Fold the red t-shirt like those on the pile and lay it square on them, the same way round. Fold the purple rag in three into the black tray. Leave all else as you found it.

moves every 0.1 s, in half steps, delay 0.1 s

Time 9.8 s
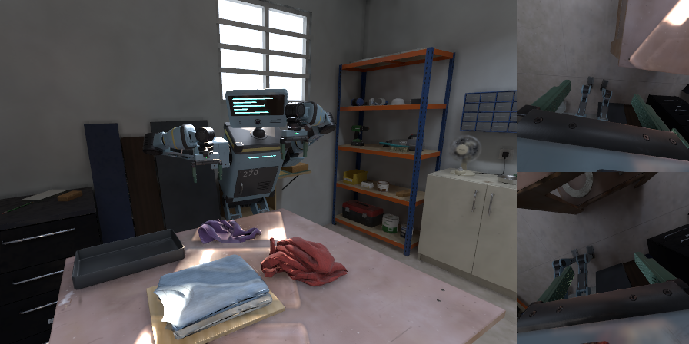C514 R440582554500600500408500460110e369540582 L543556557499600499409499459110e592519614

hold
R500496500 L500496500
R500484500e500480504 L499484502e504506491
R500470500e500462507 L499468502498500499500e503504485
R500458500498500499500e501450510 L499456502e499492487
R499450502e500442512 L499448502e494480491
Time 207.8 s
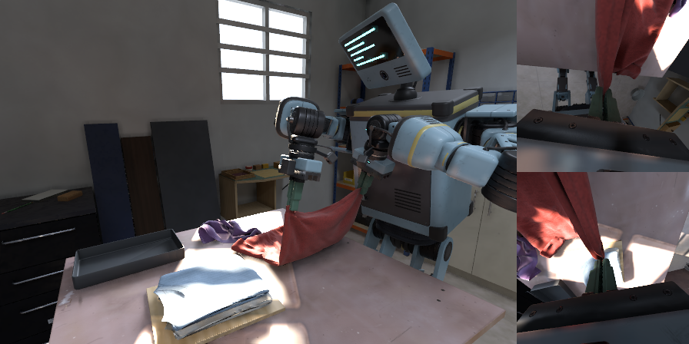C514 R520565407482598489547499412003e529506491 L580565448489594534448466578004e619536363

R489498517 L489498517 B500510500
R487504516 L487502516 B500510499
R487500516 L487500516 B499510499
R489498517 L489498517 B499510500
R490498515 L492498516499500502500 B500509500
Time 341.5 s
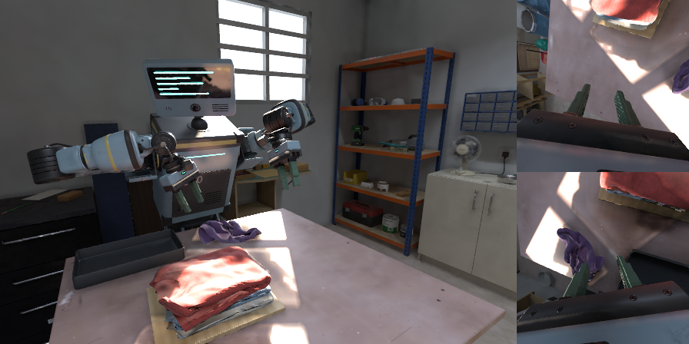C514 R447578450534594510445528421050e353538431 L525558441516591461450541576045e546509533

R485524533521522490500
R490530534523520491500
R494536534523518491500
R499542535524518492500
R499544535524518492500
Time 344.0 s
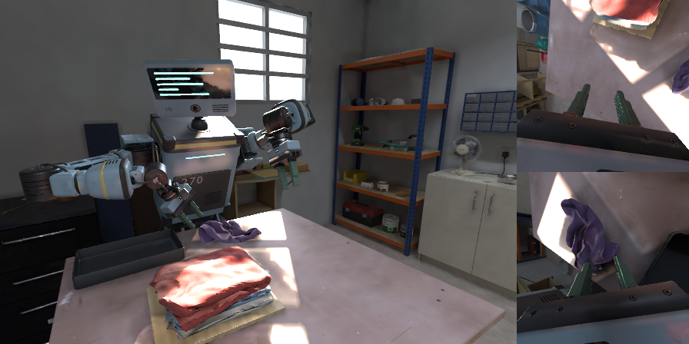C514 R445597465544585528466545417041e345550434 L525558441516591461450542576045e546509533

R503502495481470497500e516490494
R502502494481472497500
R502502494481472497500
R502502494482472498496
R503504495483470496500
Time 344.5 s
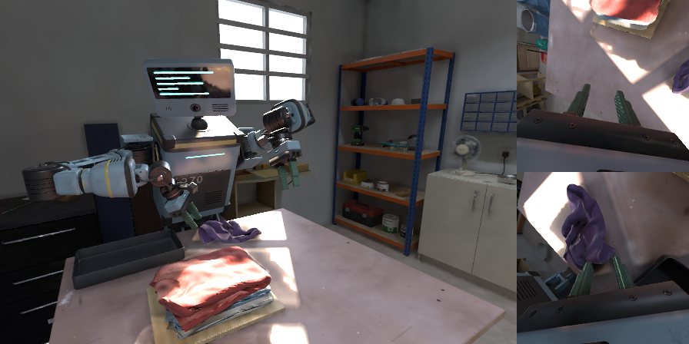C514 R445598464540588525490531405033e348549433 L525558441516591461450541576045e546509533

R505508496483468496500
R507512497485470497500
R508514498487470499497
R508516498486470500500
R507516500484468499500
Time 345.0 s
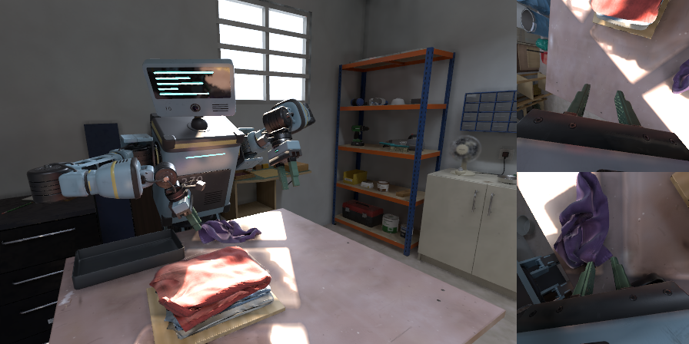C514 R447600463535591523520517403030e353550431 L525558441516591461450542576045e546509533

R506516499485468497500e516496494
R507516497487470499500
R509514497485470497500
R510516499485470497497
R508524503490478501500
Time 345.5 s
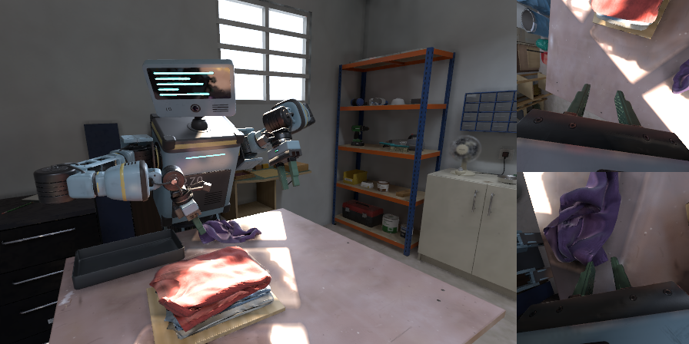C514 R449605462530593520550502414027e360550429 L525558441516591461450542576045e546509533

R511532505494488501500
R513536506
R510536507
R508528505
R507522504
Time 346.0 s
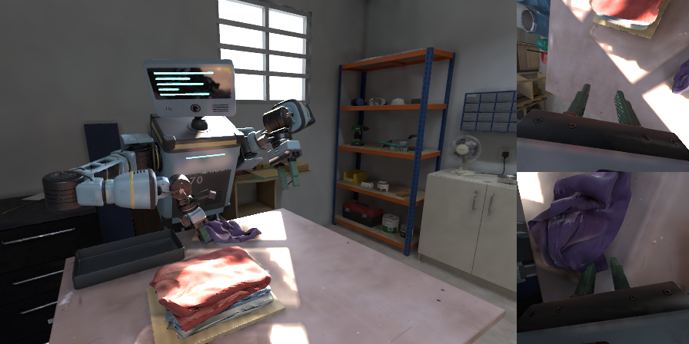C514 R452614464528594519555501416027e364555428 L525558441516591461450542576045e546509533

hold
hold
R500502500
hold
hold
R500504500
R500506500
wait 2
R499506502500500500496
R498506503498500499491
hold
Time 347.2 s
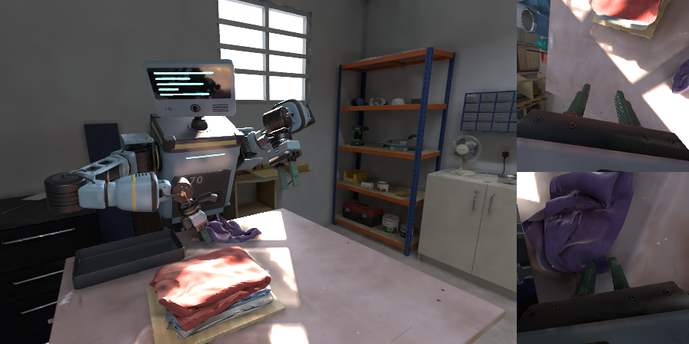C514 R452615465528594519555500416019e365556428 L525558441516591461450542576045e546509533

R498506503500500500493
hold
R498506503500500500497
R497506505
R497506505500500500497
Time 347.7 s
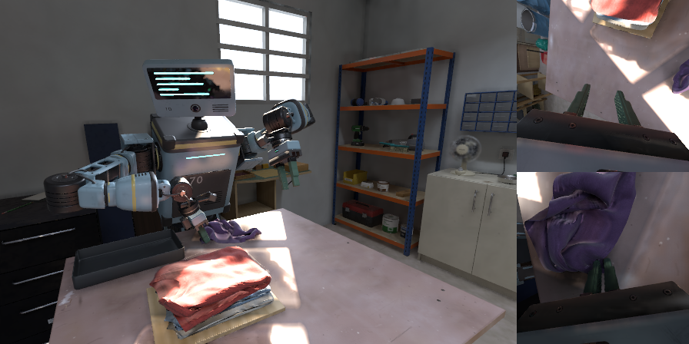C514 R452615465529594519555500416007e364556429 L525558441516591461450542576045e546509533

R497506505
R497506505
hold
R495506504
hold
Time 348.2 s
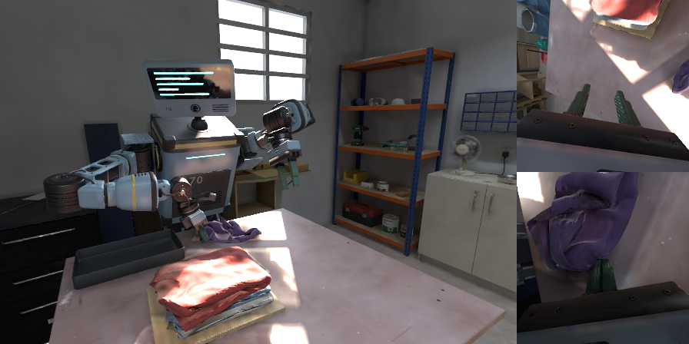C514 R451615466529594518555499416002e364556429 L525558441516591461450542576045e546509533

hold
R498506503
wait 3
R499494502 L503500509502498504500
R502480501 L509498520503496509503
R504462500 L514496530506496513500
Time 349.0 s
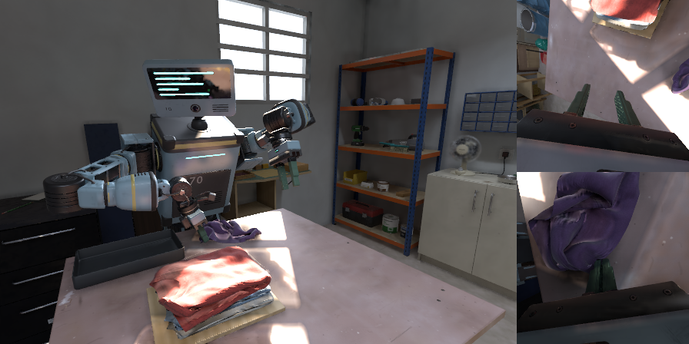C514 R451615466529594519555500416002e364556429 L525558442515591462449540576045e546510534

R506450499e507466497 L516496539506494516500
R507440500 L517496544507492519500
R507436500 L517496547508492522500
R510436499 L514498545505496522500
R514436500 L509498541501500520503
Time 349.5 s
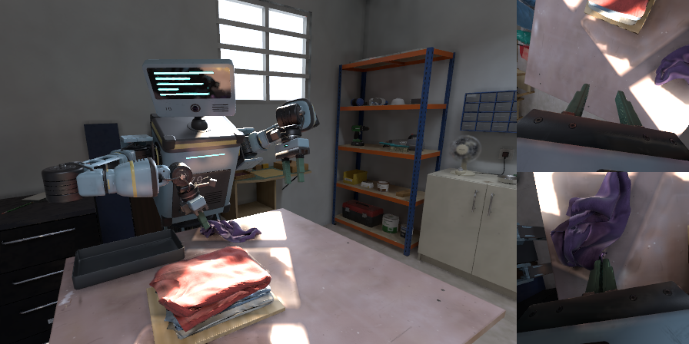C514 R453599466529594519555500416002e366547428 L529557454500595468438526574048e555513545

R519436500501500498500 L506500539500502519500
R519436500502500497500 L503500540497504519500e526518548
R519436500 L502502537494504520500e525520550
R519436500501500498500 L502502537494504520500e522520547
R519436500502500497500 L501502539497504519500
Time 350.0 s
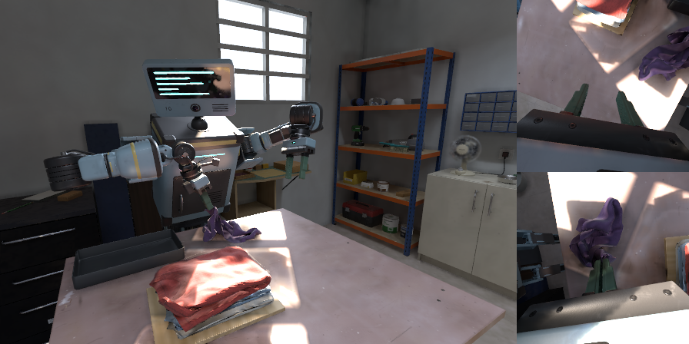C514 R458581466531593520555500416002e371538428 L531557465482592465437516576051e562518558

R519436500 L502498537495504518503
R519436500502498497500e517464504 L502500537495504518500
R519436500 L504500538497506519500
R519436500502500497500 L502500537497506519500
R519436500 L501500536495504518500
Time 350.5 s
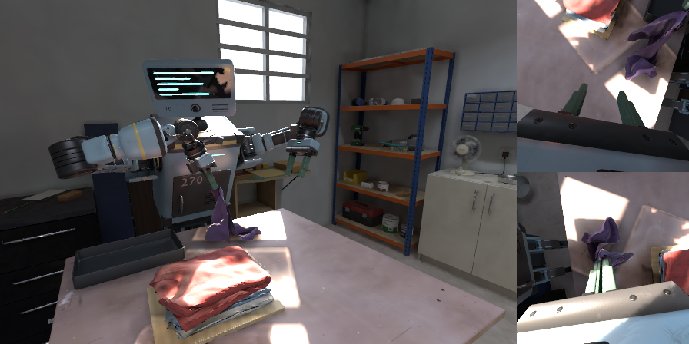C514 R463563466533592521555500417002e376530429 L531557475465586462438508578054e566526571

R516436501504500498500 L498502532495502516500
R518434502 L495502530495504516500
R516436501502500497500 L493504526494504513503
R515436503e515466510 L490506522494504513500
R513434501502500497500e514464511 L489504521494504513500
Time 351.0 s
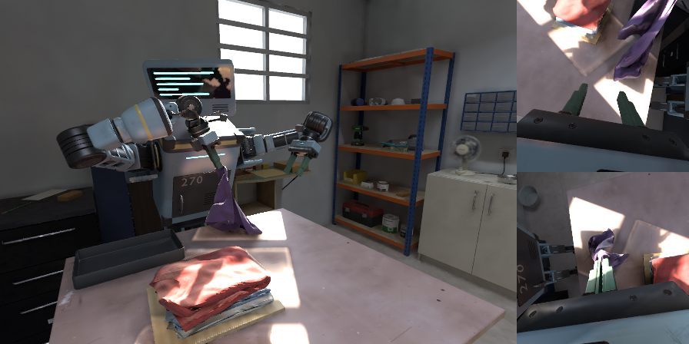C514 R468546466535591524555500417002e381522431 L530558483452578459440504580057e568532581

R513434501502500497500e517468511 L490506522495502511500
R515436503502500497500e517472511 L493504522495502511500
R514436504502500497500e520470513 L492506523495504511500
R515436503502500497500e522470514 L490506522494504513500
R515434503500500496500e521468516 L490502522492504512500
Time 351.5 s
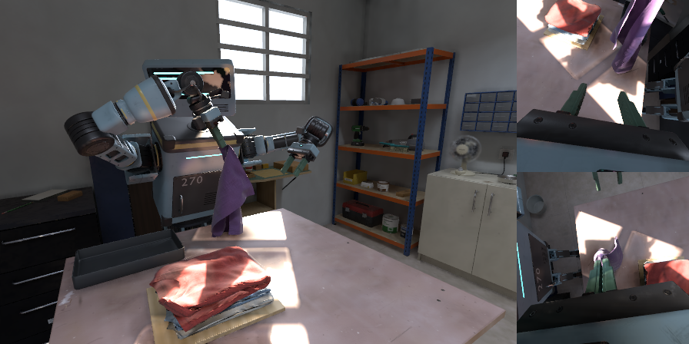C514 R472527467538589526555501417002e386513434 L528559489442570457442502581057e568536589

R513434501500500496500e520468517 L491506525495502511500
R512436503502500497500 L490504522495502511503
R512442503 L491504521495504511500
R513448501502500497500 L492504519495504511500
R512458500 L495502516495502508500
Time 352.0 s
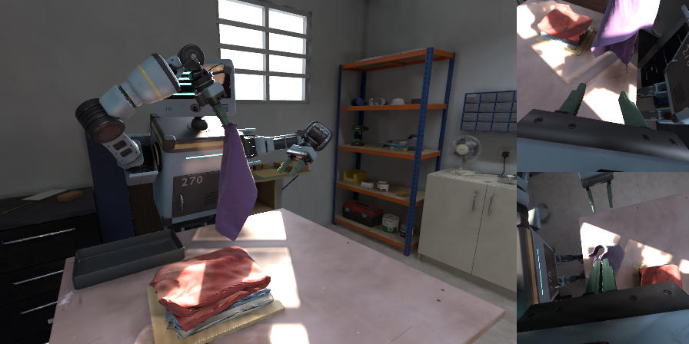C514 R475512467540588527555500417002e391506438 L525560495435562455444501583060e567539595

R507468500501500498500 L495502511497502505500
R502482501
hold
hold
hold
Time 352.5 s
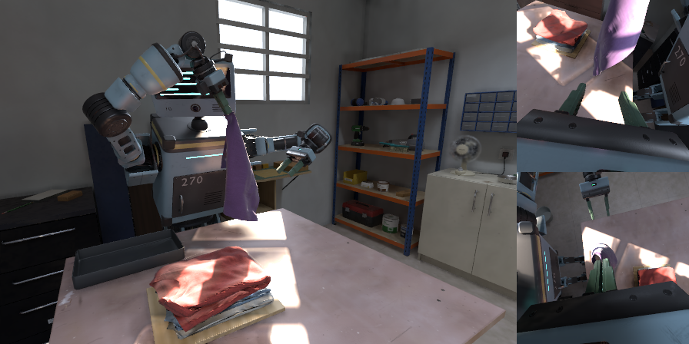C514 R477504468541587528555500417002e394503441 L524561497432558455445500584060e566541598

hold
hold
R500502500
hold
hold
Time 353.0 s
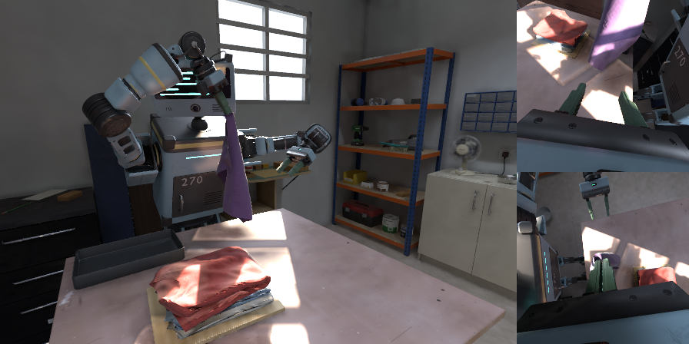C514 R477505468541587528555500417002e394503440 L524561497432558455445500584060e566541598

hold
hold
hold
hold
hold
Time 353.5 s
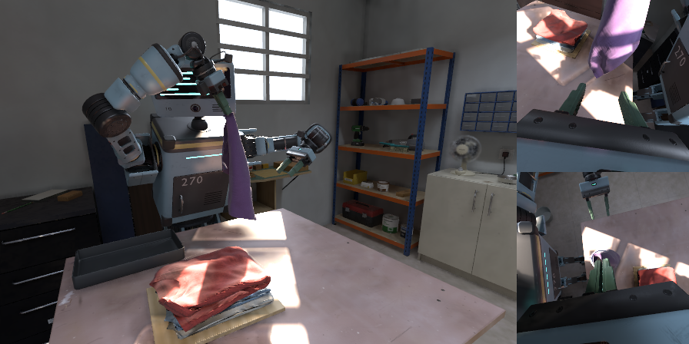C514 R477505468541587528555500417002e394503440 L524561497432558455445500584060e566541598

hold
hold
hold
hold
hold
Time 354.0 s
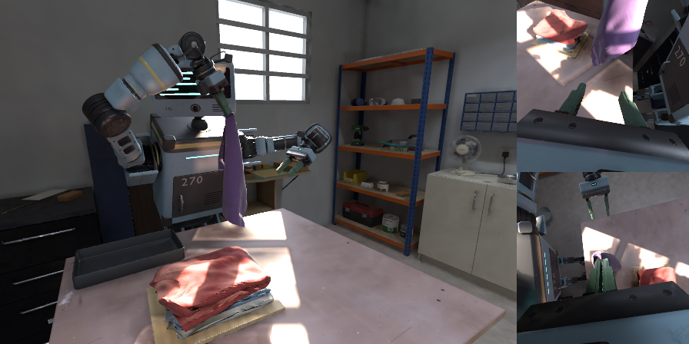C514 R477505468541587528555500417002e394503440 L524561497432558455445500584060e566541598

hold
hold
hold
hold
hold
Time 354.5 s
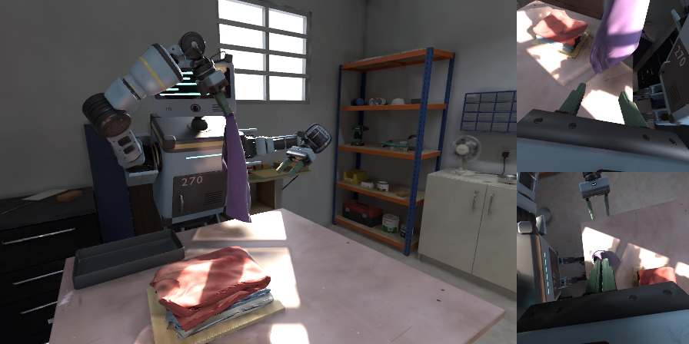C514 R477505468541587528555500417002e394503440 L524561497432558455445500584060e566541598

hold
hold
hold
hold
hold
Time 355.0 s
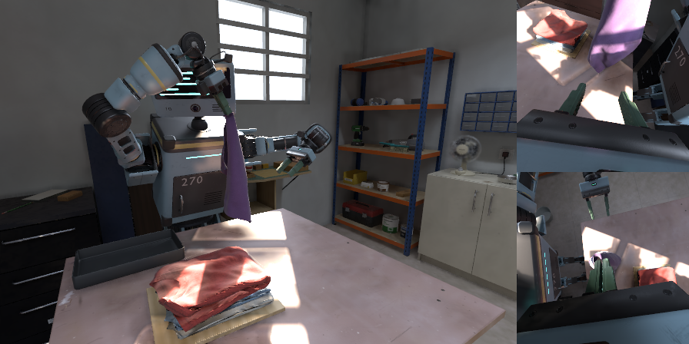C514 R477505468541587528555500417002e394503440 L524561497432558455445500584060e566541598

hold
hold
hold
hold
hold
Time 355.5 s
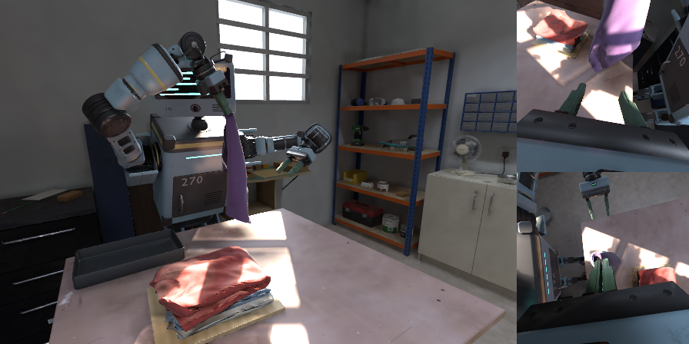C514 R477505468541587528555500417002e394503440 L524561497432558455445500584060e566541598

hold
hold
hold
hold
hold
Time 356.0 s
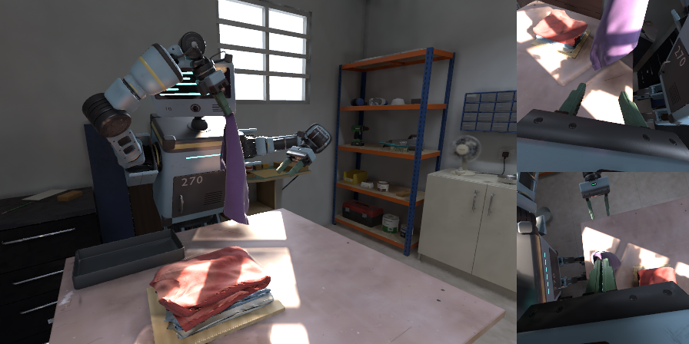C514 R477505468541587528555500417002e394503440 L524561497432558455445500584060e566541598

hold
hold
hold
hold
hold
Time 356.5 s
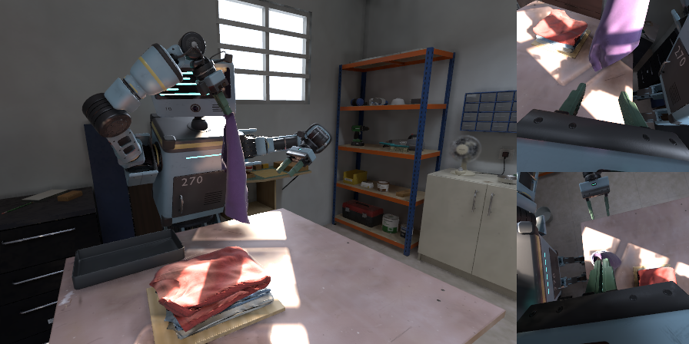C514 R477505468541587528555500417002e394503440 L524561497432558455445500584060e566541598

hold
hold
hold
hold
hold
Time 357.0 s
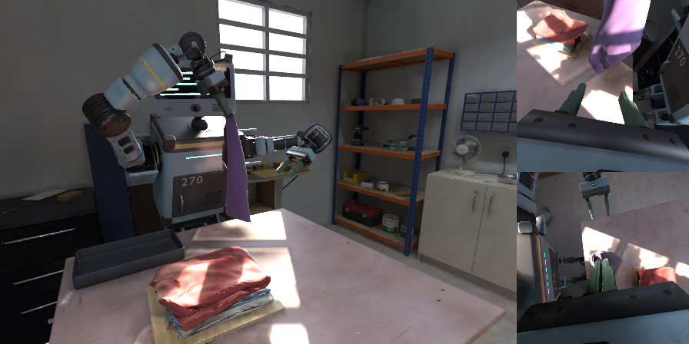C514 R477505468541587528555500417002e394503440 L524561497432558455445500584060e566541598

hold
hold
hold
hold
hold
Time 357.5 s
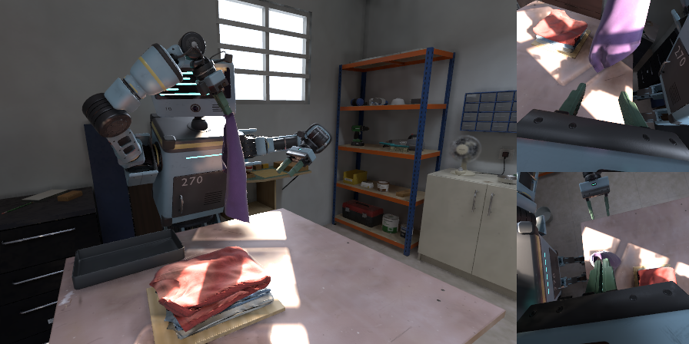C514 R477505468541587528555500417002e394503440 L524561497432558455445500584060e566541598

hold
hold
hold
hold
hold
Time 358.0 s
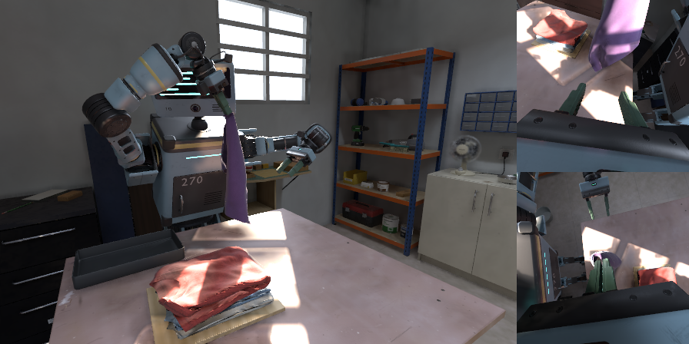C514 R477505468541587528555500417002e394503440 L524561497432558455445500584060e566541598

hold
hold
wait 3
R502500501500502500500
R503500499502506501500 L500500500500498500500
R501500498503512502500 L498500499
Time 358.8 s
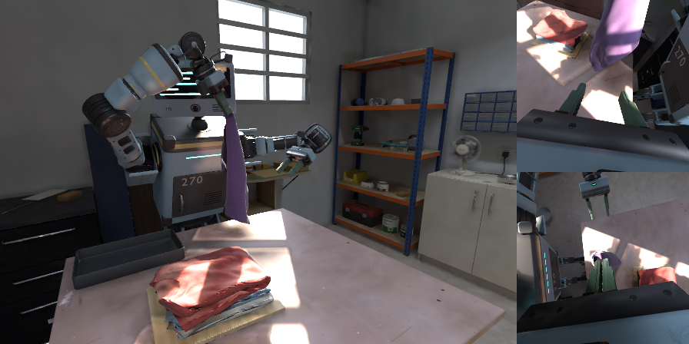C514 R477505468542587527555500416002e394503440 L524561497432558455445500584060e566541598

R502502497506520506500 L497500498500498500500
R502502497507526507500e491488506 L495500497501496498500
R503504495509530508500 L495498497501494498500
R503502495509532508500 L495498497501494498497
R503502495508534510500 L495498497501494498497
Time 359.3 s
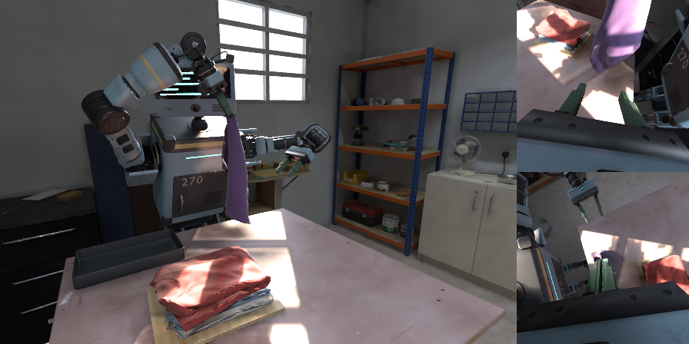C514 R478505467542588523534509406002e393501442 L523560497434558453442500581060e566541598

R503504495508534510500 L495500497501494498500
R503504495509532508500 L495500497
R502502497509532508500e495484511 L493498496500496500500
R503504495508534510500 L493498496501494498500
R502502497508534510500 L494498498501494498500
